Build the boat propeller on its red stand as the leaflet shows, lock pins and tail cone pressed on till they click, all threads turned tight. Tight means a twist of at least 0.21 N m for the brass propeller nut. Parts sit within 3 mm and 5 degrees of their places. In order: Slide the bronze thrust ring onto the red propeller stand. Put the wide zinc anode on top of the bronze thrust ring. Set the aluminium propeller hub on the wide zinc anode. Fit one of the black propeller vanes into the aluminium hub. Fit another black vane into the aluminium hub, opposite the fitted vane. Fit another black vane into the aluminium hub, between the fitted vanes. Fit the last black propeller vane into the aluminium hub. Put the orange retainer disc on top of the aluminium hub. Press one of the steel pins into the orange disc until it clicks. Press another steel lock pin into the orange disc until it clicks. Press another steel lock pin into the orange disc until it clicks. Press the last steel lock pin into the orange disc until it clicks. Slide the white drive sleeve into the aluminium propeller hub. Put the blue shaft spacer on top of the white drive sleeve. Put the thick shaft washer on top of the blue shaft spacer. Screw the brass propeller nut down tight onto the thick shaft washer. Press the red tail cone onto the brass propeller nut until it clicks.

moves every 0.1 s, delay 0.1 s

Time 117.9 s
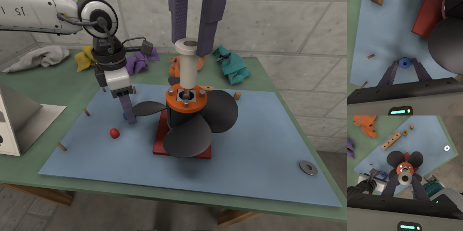C548 R506526308500600502562501422048e568474268 L464586326500600500541500409056e403504285 E500548

R500512500
R500510500e503500499
R500510500e503500499
R500512500e504501501
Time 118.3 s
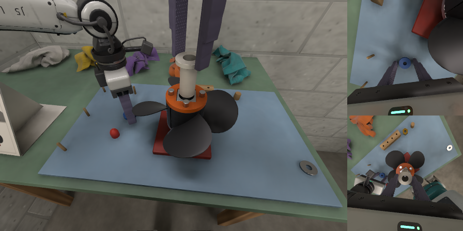C548 R506531308500600501562501422048e570474269 L464586326500600500541500409056e403504285 E500548

R500515500e504503502
R500519500e505504503
R500523500e505504504
R501524500e505504504
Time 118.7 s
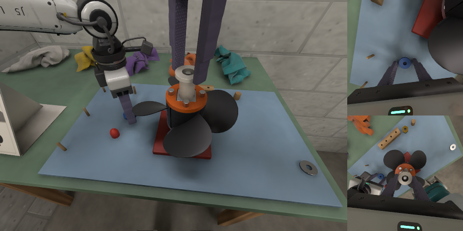C548 R506539308500600501562501422048e571476270 L464586326500600500541500409056e403504285 E500548

R500523500
R500517500
R500511500500500500500
R500508500
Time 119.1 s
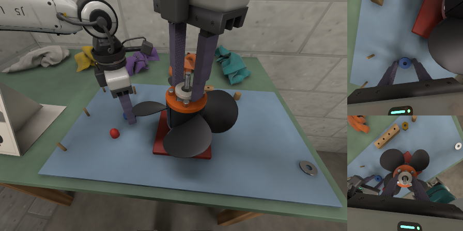C548 R506548308500600501562501422048e573477272 L464586326500600500541500409056e403504285 E500548

R500506500
hold
R500501500
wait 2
R500501500500500500513 L500500500500500499460
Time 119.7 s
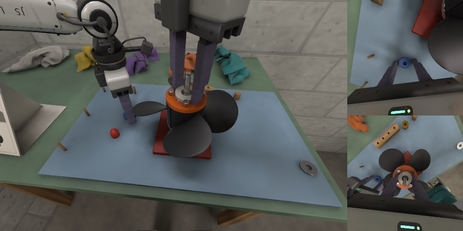C548 R506549308500600501562501422048e573478273 L464586326500600500541500409056e403504285 E500548

L500500500500500499460
L499500500500500500460
hold
L500500500500500500460
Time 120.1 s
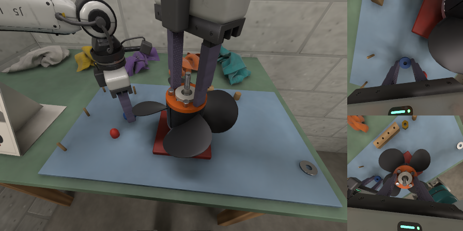C548 R506550308500600501562501422061e573478273 L464586326500600500541499409041e402504285 E500548

hold
R500495500 L500495500
R500485500 L500485500
R508477504500500500494 L501471500
